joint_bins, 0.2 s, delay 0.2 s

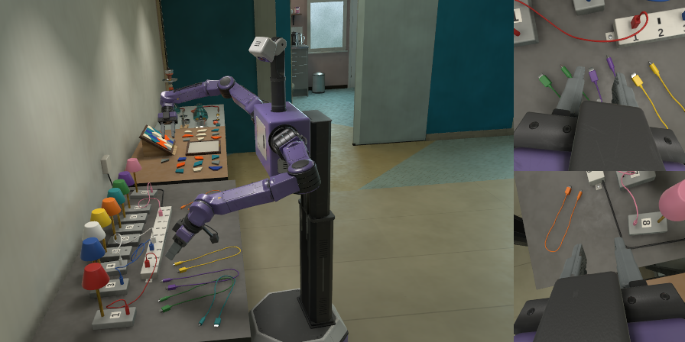R joints 138 57 16 62 17 -102 -68, 529 -466 1113, 8 63 -78, 98 -19 -5, 40. L joints 150 90 15 102 -74 -46 -6, 533 453 964, 55 -20 -81, -43 -90 -6, 40. Torso joints 815. Base. Camera 470 1820 1757, -16 -92 -36, -98 19 -4

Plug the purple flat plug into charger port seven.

129 128 128 128 128 128 129 110 99 114 135 128 69 155 202 108 127 128 128 128
